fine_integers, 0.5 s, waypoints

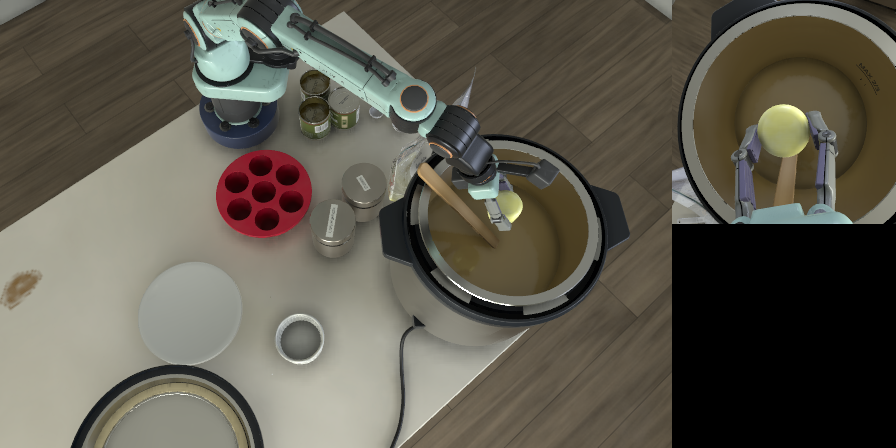R 307 489 313, 3 53 -85, 100 -6 0, 44. Camera 622 287 988, -36 -5 -93, -10 99 -1
30728,48915,31335,-19661,-18466,-5647,4419

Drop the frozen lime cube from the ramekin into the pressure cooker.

27432,52807,25486,-18673,-19367,-5188,3626
